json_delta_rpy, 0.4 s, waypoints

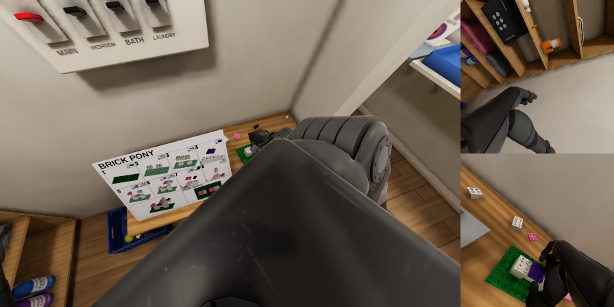R 226 -395 785, 1 6 -100, 94 -34 -1, 28, tips 16 17 107, 16 76 108, 6 44 69, -10 41 61, -22 40 55. L 533 356 1128, 97 -21 14, -25 -88 40, 96, tips 15 12 123, 21 -106 124, 4 -106 125, -13 -107 122, -28 -104 102. Base. Head -44 62. Camera 37 -45 1437, 34 -33 -88, -69 -72 0

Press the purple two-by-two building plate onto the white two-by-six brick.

{"right": {"position": {"x": -1.6, "y": 1.2, "z": 12.6}, "rotation": {"roll": -0.3, "pitch": -0.1, "yaw": -0.1}, "thumb": {"thumb_x": 0.0, "thumb_y": 0.1, "thumb_z": 0.0}, "index": {"index_x": -0.1, "index_y": 0.2, "index_z": -0.1}, "middle": {"middle_x": 0.0, "middle_y": -0.6, "middle_z": 4.5}, "ring": {"ring_x": 0.0, "ring_y": -0.3, "ring_z": 3.4}, "little": {"little_x": 0.0, "little_y": -0.2, "little_z": 2.7}}, "left": {"position": {"x": 0.6, "y": -0.1, "z": -0.4}}, "base": {"forward": -0.1, "left": -0.1, "turn_left": 0.0}, "head": {"pan": 0.1, "tilt": -0.1}}
